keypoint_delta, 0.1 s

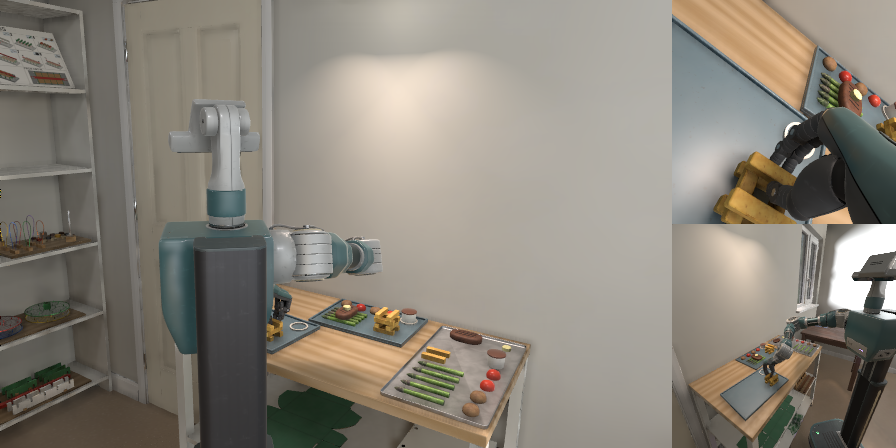R -179 635 1454, -2 100 0, 58 1 81, 13, tips 15 33 125, 24 60 126, 7 60 126, -10 43 57, -22 41 52. Base. Camera 691, 1 22 98, 100 -3 0

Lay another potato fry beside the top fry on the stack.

R500496500498499497504499504t500499500i500501500m500502500r500500500l501499501 B500500500
